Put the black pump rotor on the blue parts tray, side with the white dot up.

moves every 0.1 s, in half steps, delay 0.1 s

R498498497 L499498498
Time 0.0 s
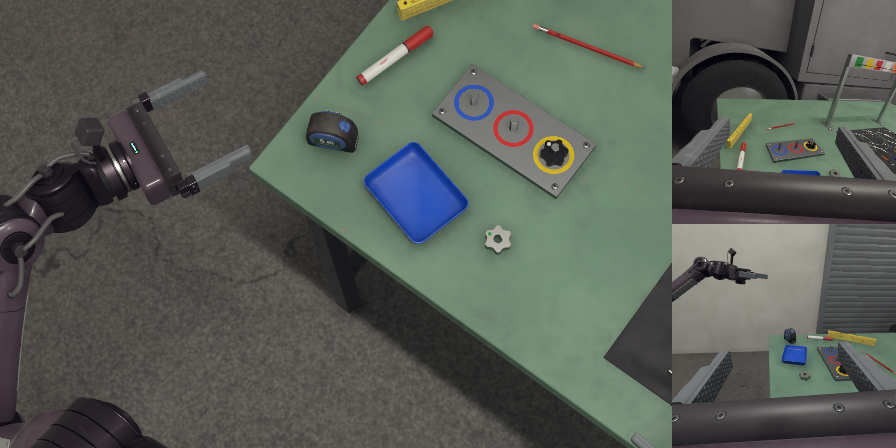C572 R567813299428507569568488573110e573792179 L443807383587507549550491414110e365840287

L506502499
L519506501499500503500
L540514502497500506500
L561522502494500510500
L578528504494500513500
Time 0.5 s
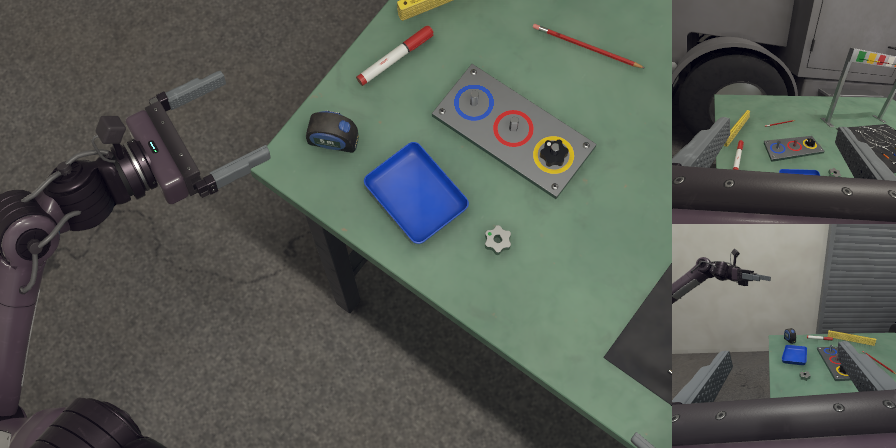C572 R567813299428507569568489573110e573792179 L450809384586511549550491414110e365839290

L589534507492500518496
L595538506490500519500
L595540506490500519488e523478584
L595542506490500522500e535478590
L594542507489498525484e549478594
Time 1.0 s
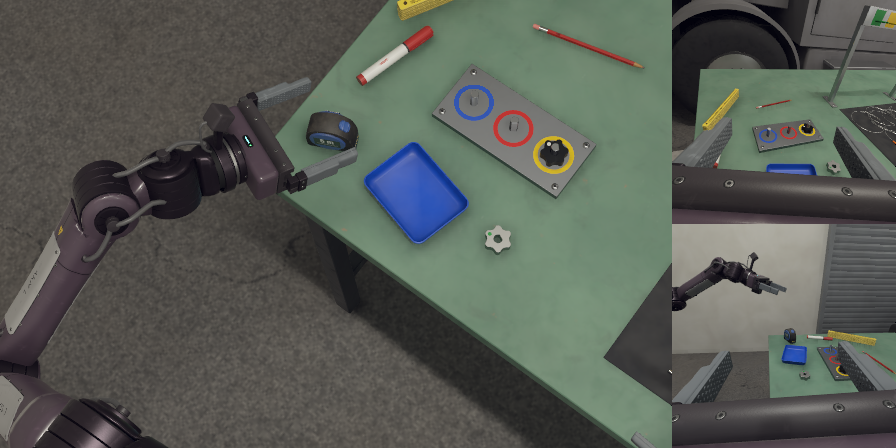C572 R567813299428507569568489573110e573792179 L476820386583530547551493414099e368835307

L594544507489498525500e569484589
L592544508488500523492e589494578
L592546508488500523500e603498568
L591546506489500525491e613498557
L591548506489502525500
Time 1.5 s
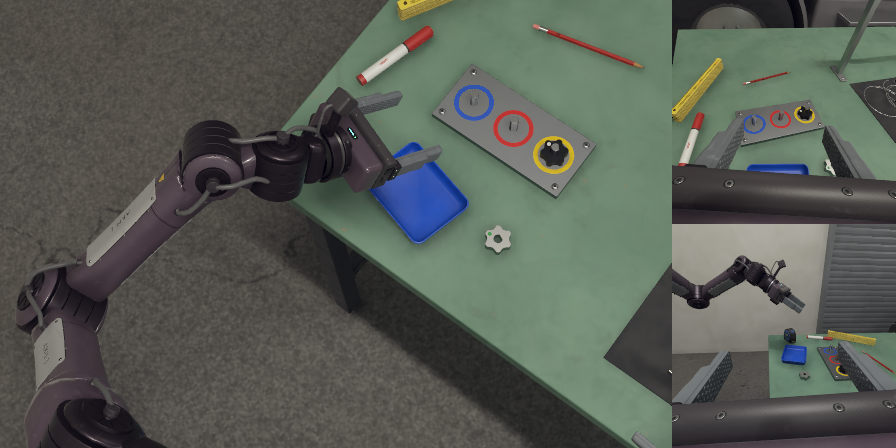C572 R567813299428507569568489573110e573792179 L502833389573553543553495416075e388831329

L591550506488502523492
L586552506490500522500
L585554507491500521493
L581558509490500519500
L578562511490500519500
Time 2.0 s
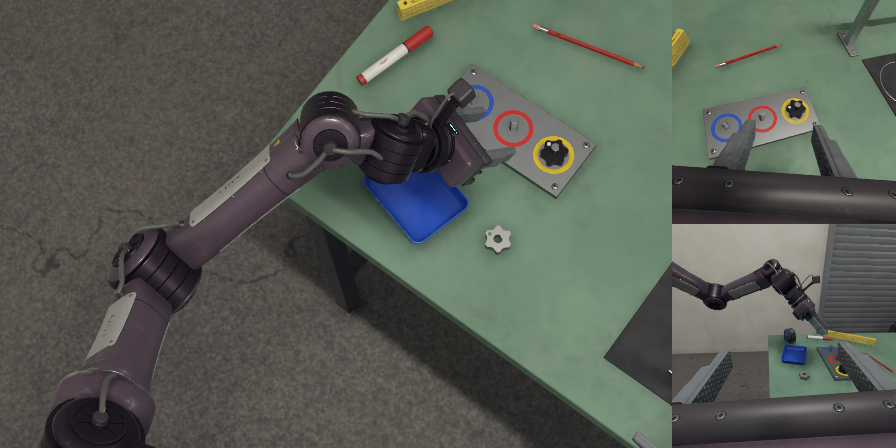C572 R567813299428507569568489573110e573792179 L527848391559572536553499415058e417827339

L568564510493500516500
L558560508494500510500
L543554510
L528546509
L517534506500500500500
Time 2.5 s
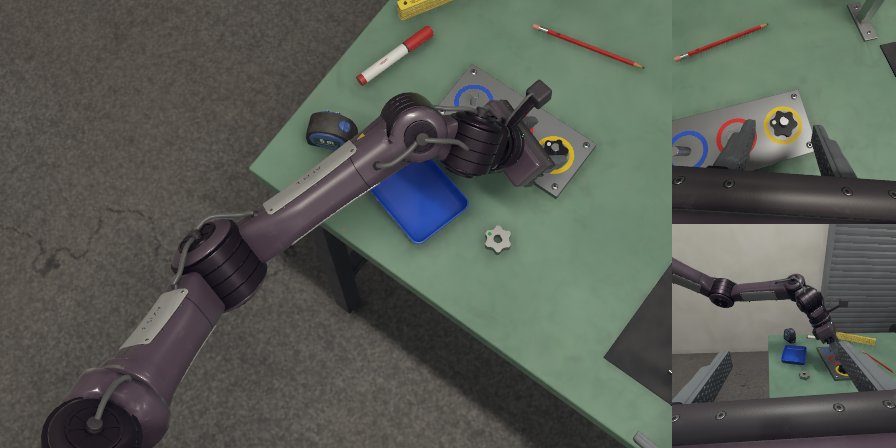C572 R567813299428507569568489573110e573792179 L544865394551580532553500415058e438820339

L509522504
L504512502
L499506498
hold
hold
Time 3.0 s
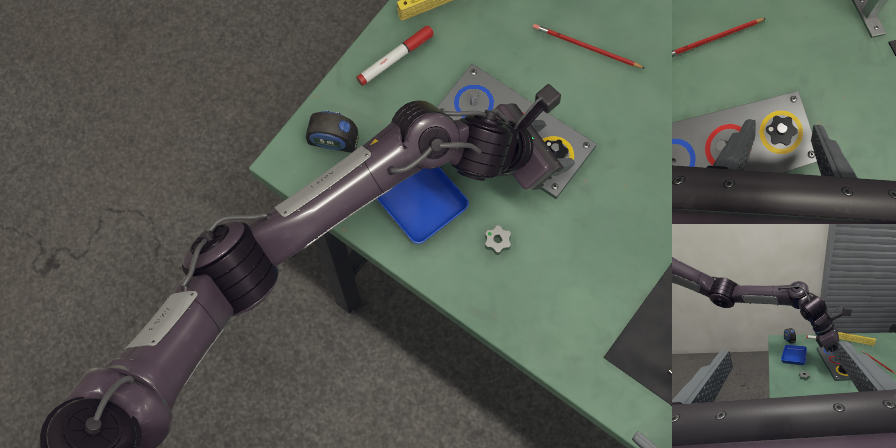C572 R567813299428507569568489573110e573792179 L546870395550580532553500415058e442820338

hold
L497498499
L498500501
L504510502
L505520504
L506526506
L506528506501498497500
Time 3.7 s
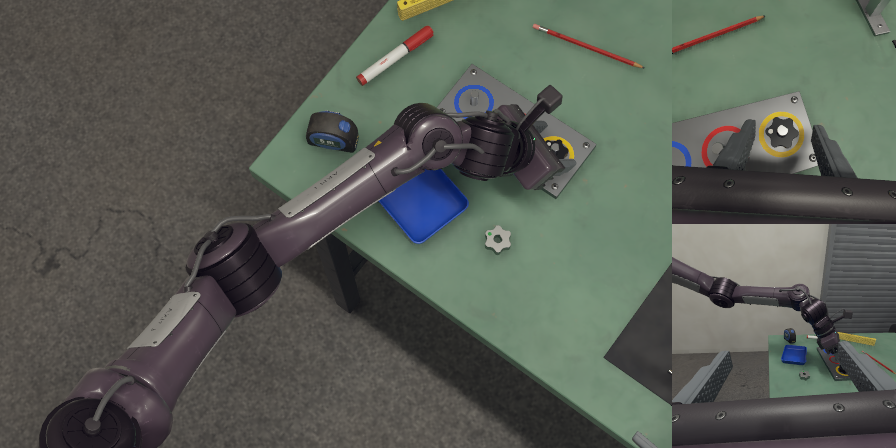C572 R567813299428507569568489573110e573792179 L547872396550580532553500415058e444819337

L501522502
L499514498500500500460
L497506499500500500460
L496502498500500500460
hold
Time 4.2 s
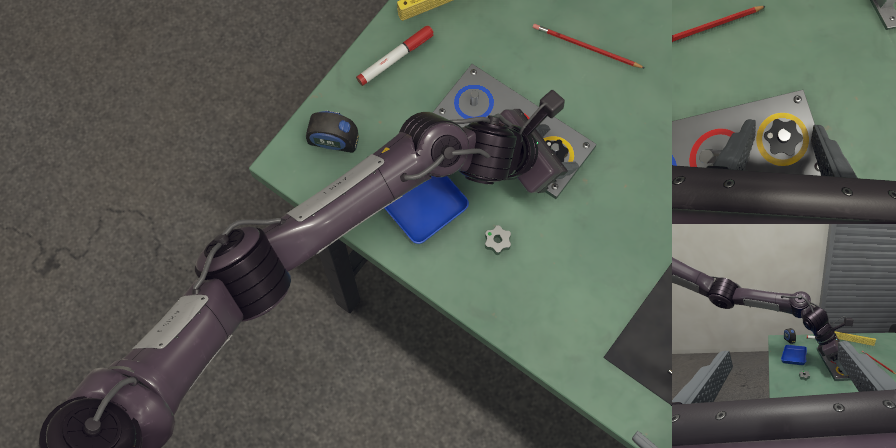C572 R567813299428507569568489573110e573792179 L549878397551580532554500416058e446819336

L496498498500500500460
L496498498500500500490
L496498498500500500490
L496498498500500500490
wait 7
L495496496
L494496497
hold
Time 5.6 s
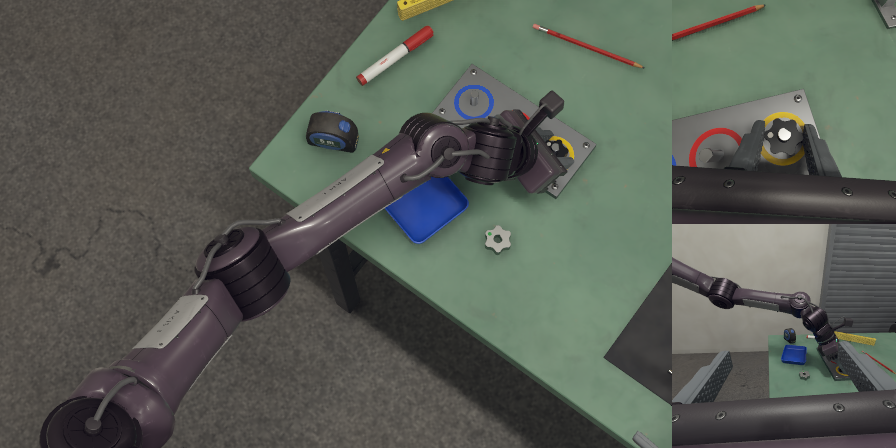C572 R567813299428507569568489573110e573792179 L548878397550580532554500416038e446819336

hold
L493488495
L493480495
L493470495e504498500
L493460495
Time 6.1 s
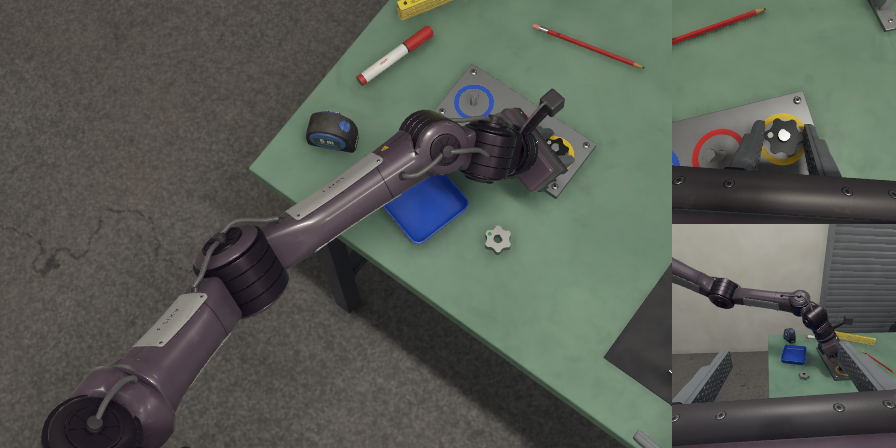C572 R568813300428507569568489573110e573792179 L548876397551580532554500416038e445819336

L487450494
L479446491
L454452487
L433466483
L415482480
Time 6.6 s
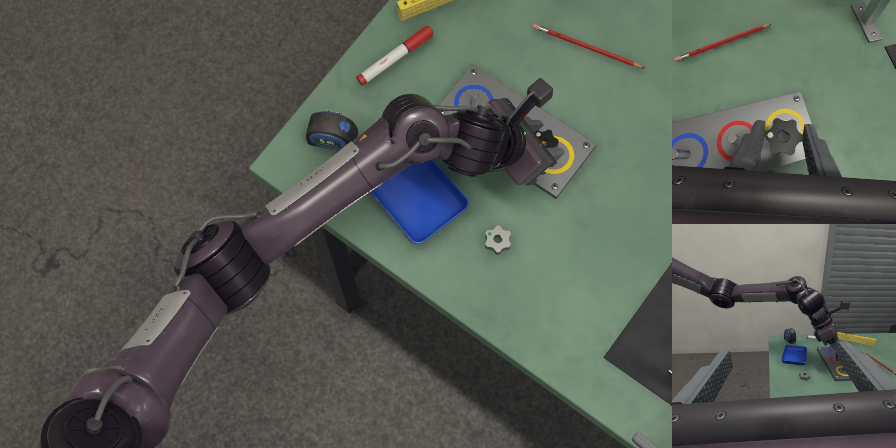C572 R567813299428507569568489573110e573792179 L541864395550580533554500416038e439820338

L406488476
R494498494 L403494475
L404498472e422530485
L405506474500498500500
L408512476
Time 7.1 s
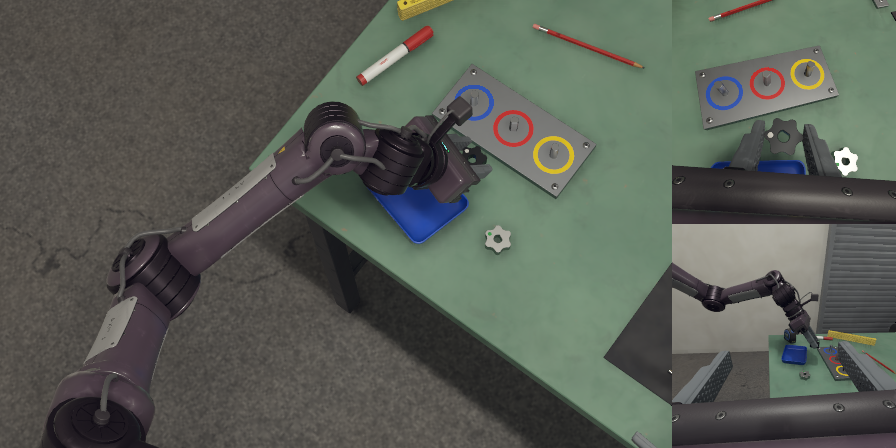C572 R567813299428507569568489573110e573792179 L516862388551580533554500416038e417829337

L421520478
L435528482
L455536489
L474536494
L488528495
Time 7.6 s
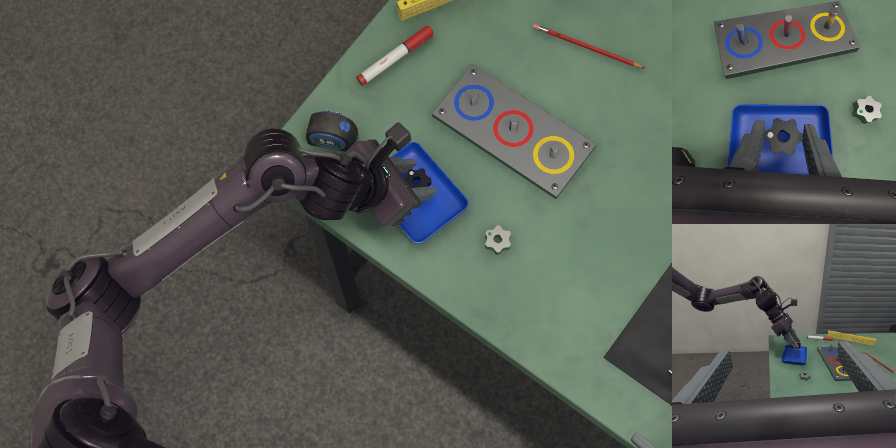C572 R567813299428507569568489573110e573792179 L499870384550580533555500416038e397833332

L494518497
L496508500
hold
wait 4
L499498498
L500498500
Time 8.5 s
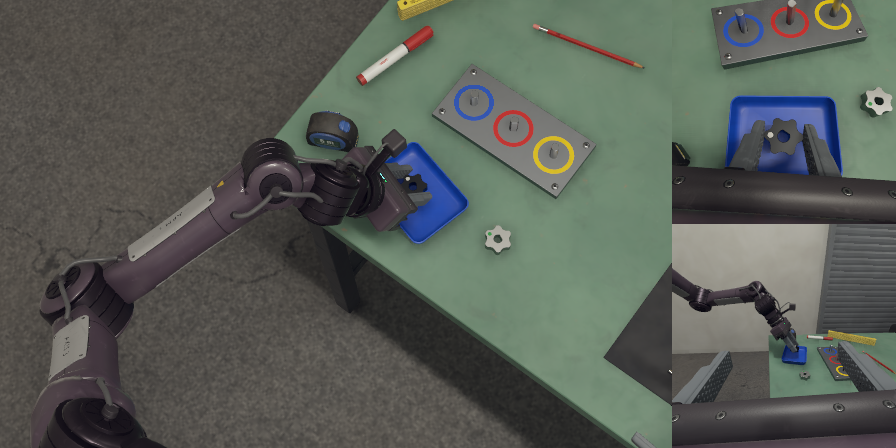C572 R567813299428507569568489573110e573792179 L498874384550580533555500416038e395834330

hold
hold
hold
L499508498
L499518498
L499522498499498498500
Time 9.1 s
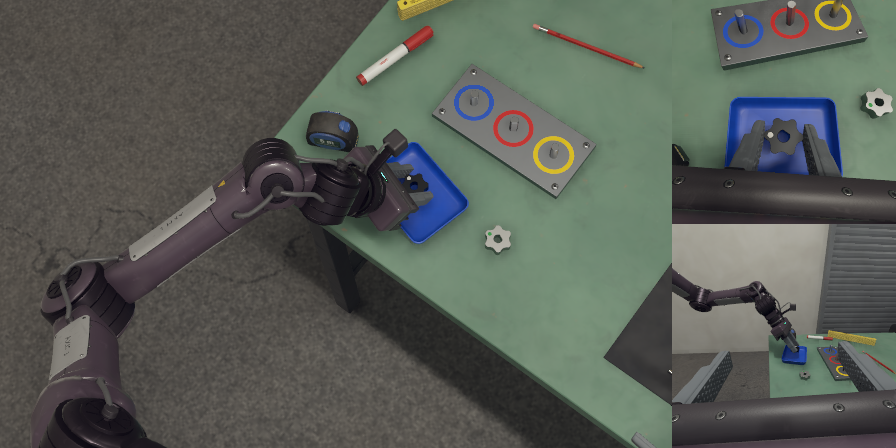C572 R567813299428507569568489573110e573792179 L499875384550580533555500416038e395834330

L497522499
L497518499
L497510499
L499504498
hold
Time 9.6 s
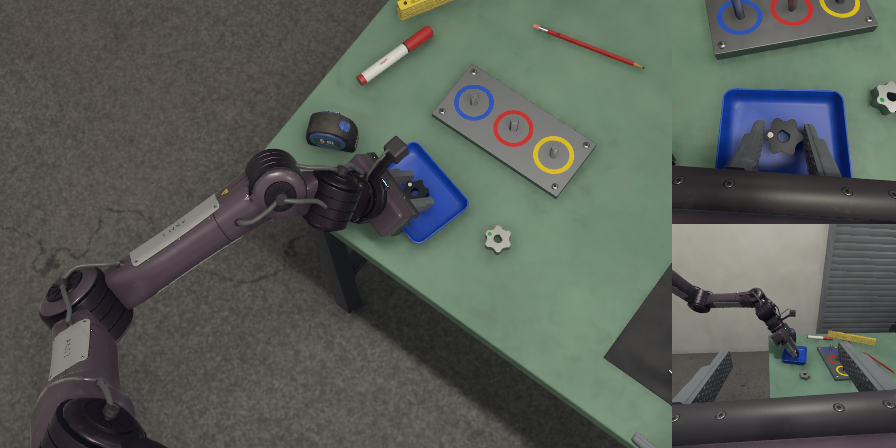C572 R567813299428507569568489573110e573792179 L499880384550580533556499417038e394835329

hold
hold
L497500499500500500514
hold
hold
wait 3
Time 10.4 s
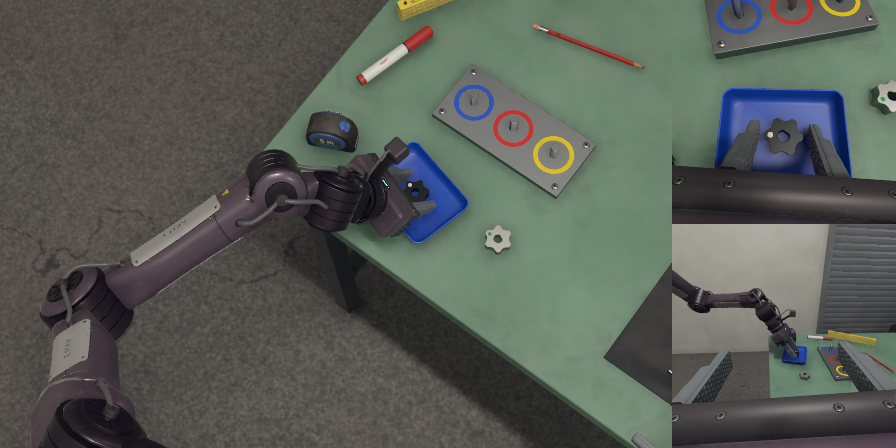C572 R567813299428507569568489573110e573792179 L499880384550580533556500417052e395835329

L497494499
L497484499e507504501
L496468498
L492454493502500499500
L486440492502500496500
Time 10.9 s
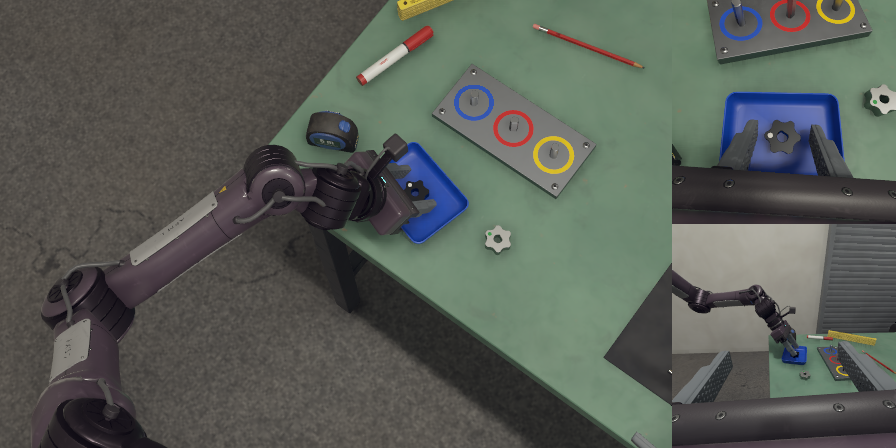C572 R567813299428507569568489573110e573792179 L499876383550580533556500417052e395835329

L481430488505500493500
L476432486507500492500
L476442486507502492500
L480458489503502494500
L485472490502500496500
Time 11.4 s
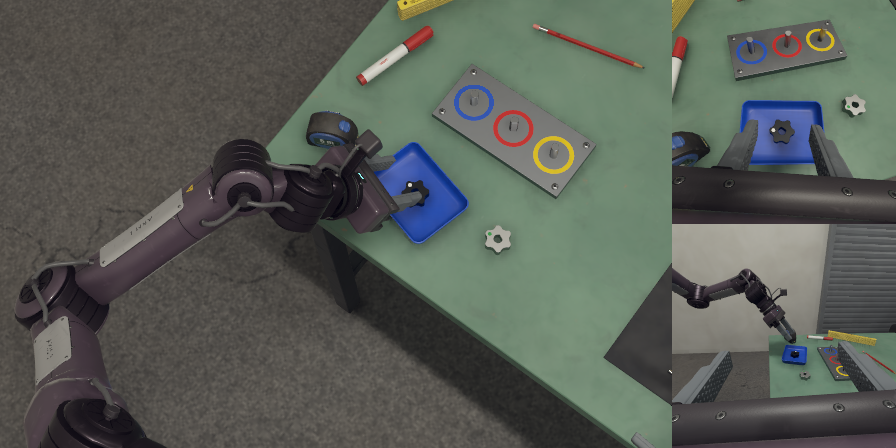C572 R567813299428507569568489573110e573792179 L493859380556574537555500416052e388831330

L492484493e498502497
hold
hold
L497500499499500498500
hold
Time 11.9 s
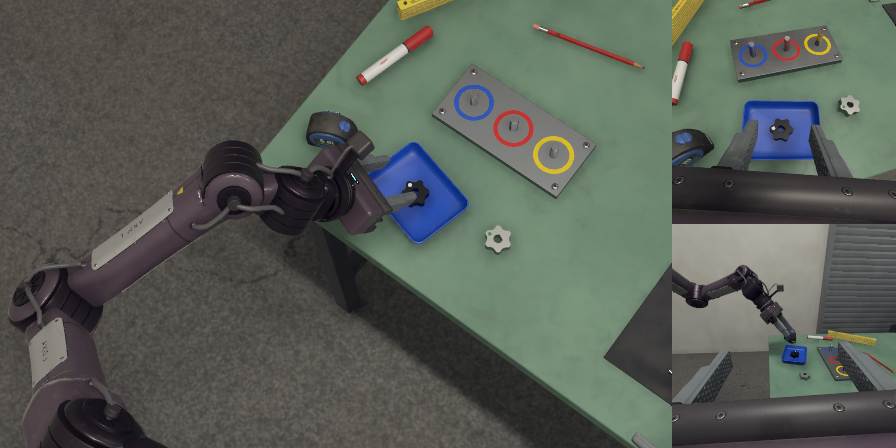C572 R567813299428507569568489573110e573792179 L492856379556574538555500417052e386831329

hold
L497498499
hold
hold
hold
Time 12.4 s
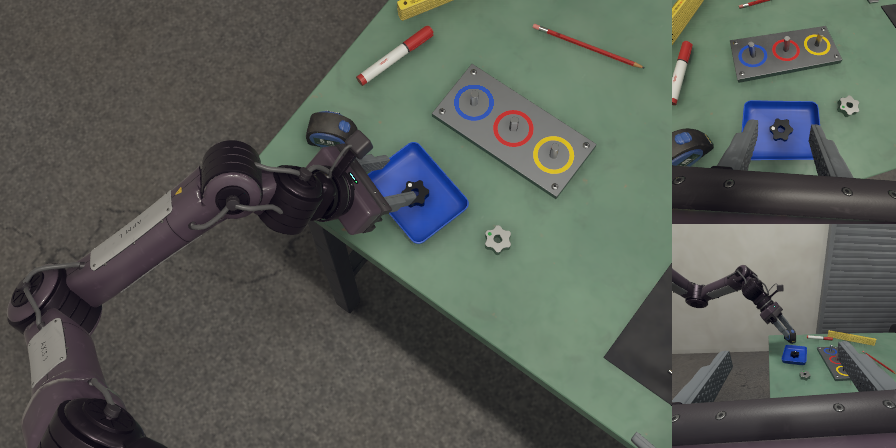C572 R567813299428507569568489573110e573792179 L492856379557573537555500417052e386831329

hold
hold
hold
hold
hold
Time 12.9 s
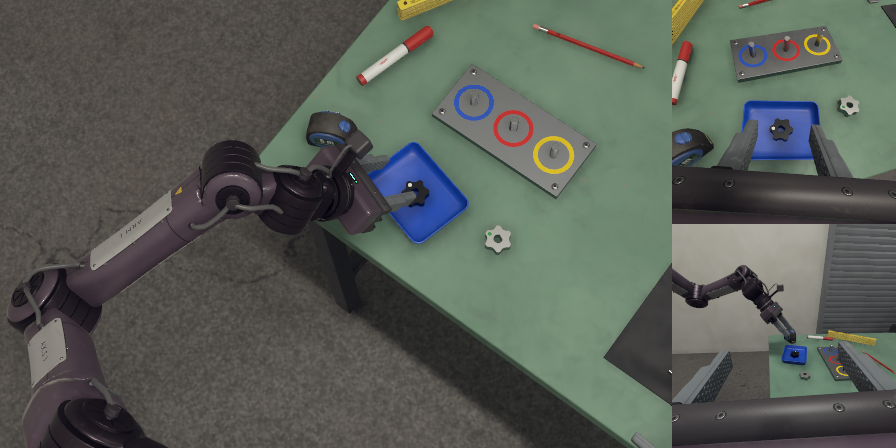C572 R567813299428507569568489573110e573792179 L492856379557573537555500417052e386831329

done
